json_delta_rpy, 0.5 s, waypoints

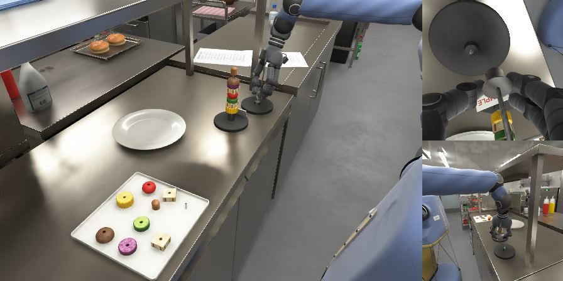R 758 -372 966, -1 42 -91, -95 27 14, 27, tips 0 -20 178, 15 27 181, -15 34 178. Base. Camera 55 542 1552, 59 -55 -59, -68 -74 1

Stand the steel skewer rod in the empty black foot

{"arm": {"position": {"x": 31.7, "y": -28.6, "z": -3.0}, "rotation": {"roll": -0.6, "pitch": -0.4, "yaw": 6.5}, "grip": 0.08, "thumb": {"thumb_x": 0.0, "thumb_y": 3.6, "thumb_z": -1.0}, "index": {"index_x": 0.0, "index_y": -5.3, "index_z": -1.2}, "middle": {"middle_x": 0.0, "middle_y": 0.1, "middle_z": 0.0}}, "base": {"forward": -0.3, "left": 0.7, "turn_left": 0.0}}
